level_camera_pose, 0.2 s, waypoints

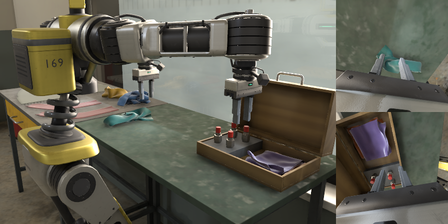R 217 288 914, -1 100 1, -81 0 -59, 36. L -98 325 1374, 0 100 0, -77 0 -64, 40. Base. Camera 1207, 0 28 96, 100 1 0
R554572479499600501419500441036 L475581593500600500423500436040 B500500500

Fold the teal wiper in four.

R547572487498600503417500444041 L472581595500600500431500428040
